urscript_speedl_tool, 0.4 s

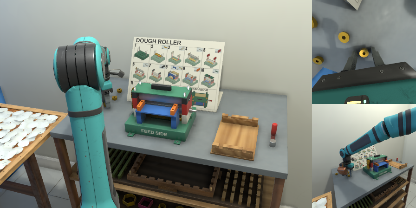R -268 719 1263, -1 100 0, 44 0 -90, 42. Base. Camera 737, -3 50 86, 100 5 0

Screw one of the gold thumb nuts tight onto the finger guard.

speedl(in_tool([0.000, 0.001, 0.002, 0.00, 0.00, 0.00]), a=5)
rq_move(224)
set_base([0.000, 0.000, 0.000])
